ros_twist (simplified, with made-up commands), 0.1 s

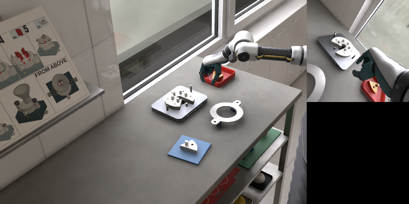R 483 -483 89, 15 4 -99, 99 -8 14, 12, tips 15 28 124, 15 66 125, 7 43 74, -10 41 66, -22 39 60. Base. Camera 272 897 972, 26 -78 -57, -96 -26 -8

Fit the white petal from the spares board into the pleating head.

twist: {linear: {x: 0.016, y: 0.245, z: 0.012}, angular: {x: -0.01, y: -0.23, z: 0.50}}
gripper: {position: 0.012}
thumb: {thumb_x: 0.000, thumb_y: 0.000, thumb_z: 0.000}
index: {index_x: 0.000, index_y: 0.000, index_z: 0.000}
middle: {middle_x: 0.000, middle_y: 0.000, middle_z: 0.000}
ring: {ring_x: 0.000, ring_y: 0.000, ring_z: 0.000}
little: {little_x: 0.000, little_y: 0.000, little_z: 0.000}
cmd_vel: {linear: {x: 0.000, y: 0.000}, angular: {z: 0.00}}
